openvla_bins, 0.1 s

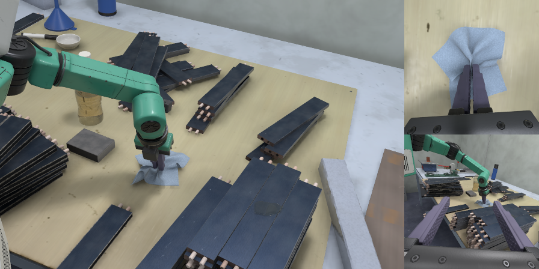R 89 198 511, -55 -49 68, 84 -32 44, 80. L -109 77 1092, 0 52 85, 97 19 -12, 3. Camera 755, 8 -79 -61

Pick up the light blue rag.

128 128 128 128 128 128 255 128 126 127 128 128 128 18
